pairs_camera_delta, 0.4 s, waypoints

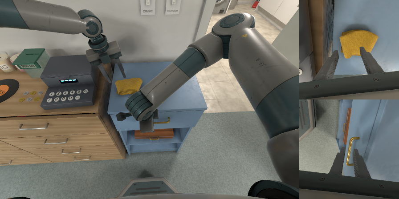R 8 105 651, 14 33 93, -5 -94 34, 24. L -161 -108 665, 16 55 82, 94 -34 5, 62. Base. Head -3 53. Camera 1380, 0 -60 -80

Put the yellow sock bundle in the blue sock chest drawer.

R: position x=+13 y=+20 z=+58 rotation rx=+0.1 ry=-0.6 rz=-0.3 | L: position x=+0 y=+0 z=+0 | base forward=+0 left=+0 turn_left=+0.0 | head pan=+0.1 tilt=+0.0
